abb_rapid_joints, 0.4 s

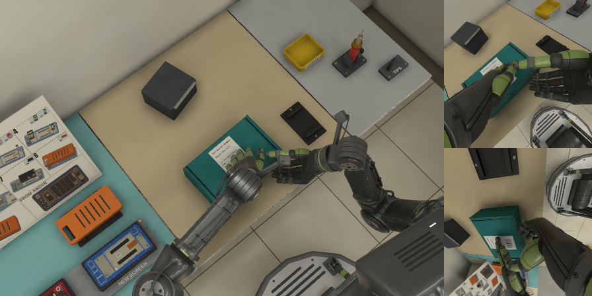R joints 18 3 -12 137 28 -114 169, 430 -72 125, 70 68 -22, -14 -17 -98, 73, tips 15 4 124, 21 95 125, 4 89 125, -13 89 122, -28 89 109. L joints 79 28 -80 111 71 -76 73, 409 -17 95, -37 -21 -90, -91 29 31, 31, tips 56 -104 74, 27 -143 97, 2 -155 99, -19 -147 95, -40 -122 85. Torso joints 335. Base. Camera 158 294 1360, 29 -21 -93, -63 -78 -2
T_ROB_R: MoveAbsJ [18.1,2.9,-11.9,136.6,28.1,-113.8,168.6], vmax, fine, tool0;
T_ROB_R: g_MoveTo 72.9;
T_ROB_R: Set_thumb [15.0,4.3,124.1];
T_ROB_R: Set_index [21.4,95.2,124.9];
T_ROB_R: Set_middle [4.0,89.2,125.4];
T_ROB_R: Set_ring [-12.5,89.2,122.0];
T_ROB_R: Set_little [-27.6,89.4,109.2];
T_ROB_L: MoveAbsJ [79.4,28.1,-80.3,110.7,71.2,-75.6,73.1], vmax, fine, tool0;
T_ROB_L: g_MoveTo 30.6;
T_ROB_L: Set_thumb [55.6,-103.7,73.9];
T_ROB_L: Set_index [26.5,-143.5,96.7];
T_ROB_L: Set_middle [2.0,-155.0,99.5];
T_ROB_L: Set_ring [-19.1,-146.6,95.2];
T_ROB_L: Set_little [-39.8,-122.5,85.4];
Set_torso [335.4];
Set_base [0.0,0.0,0.0];

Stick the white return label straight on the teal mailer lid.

T_ROB_R: MoveAbsJ [19.7,19.2,-1.3,137.4,44.7,-108.1,156.2], vmax, fine, tool0;
T_ROB_R: g_MoveTo 70.6;
T_ROB_R: Set_thumb [15.1,4.3,124.1];
T_ROB_R: Set_index [21.3,90.1,124.9];
T_ROB_R: Set_middle [4.1,89.4,125.4];
T_ROB_R: Set_ring [-12.5,89.5,122.0];
T_ROB_R: Set_little [-28.0,91.8,108.8];
T_ROB_L: MoveAbsJ [78.2,33.6,-80.2,118.4,73.1,-76.5,75.0], vmax, fine, tool0;
T_ROB_L: g_MoveTo 27.1;
T_ROB_L: Set_thumb [55.7,-103.7,73.8];
T_ROB_L: Set_index [26.5,-143.6,96.6];
T_ROB_L: Set_middle [3.3,-146.9,108.8];
T_ROB_L: Set_ring [-17.3,-141.4,101.6];
T_ROB_L: Set_little [-39.1,-121.7,86.1];
Set_base [0.0,-0.1,0.0];
